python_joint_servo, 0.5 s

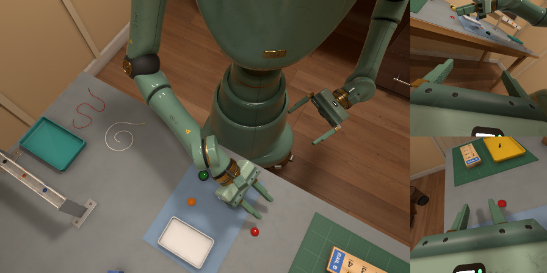R joints 21 22 -40 88 -140 38 -38, 503 -54 42, 53 64 -56, 77 -64 0, 44. L joints -22 26 -21 91 -65 47 -130, 257 111 -6, 48 -86 -20, -84 -51 19, 110. Torso joints 366. Camera 642 -173 795, -42 -2 -91, 4 100 -5
right.servo_j([0.359, 0.390, -0.694, 1.536, -2.436, 0.668, -0.670])
right.gripper.move(0.044)
left.servo_j([-0.380, 0.459, -0.363, 1.596, -1.135, 0.824, -2.265])
left.gripper.move(0.110)
torso.move(0.366)

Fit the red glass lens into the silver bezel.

right.servo_j([0.449, 0.406, -0.712, 1.408, -2.245, 0.643, -0.805])
